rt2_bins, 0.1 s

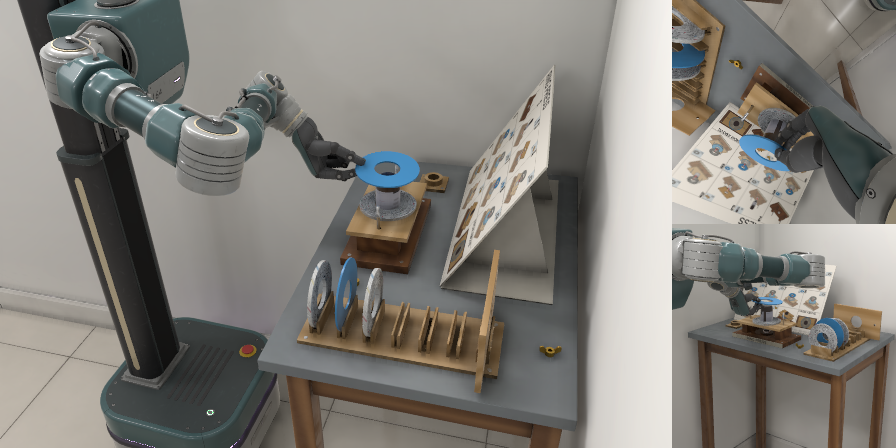R 500 12 932, 100 3 -8, -8 -2 -100, 0, tips 15 40 124, 23 53 125, 6 52 125, -10 43 56, -22 42 51. Base. Camera 842 -1023 1540, -29 77 -56, 95 32 -5

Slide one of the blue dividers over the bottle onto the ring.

0 128 128 124 126 128 130 255 128 128 128 128 128 128 128 128 128 128 128 128 128 128 128 128 128 128
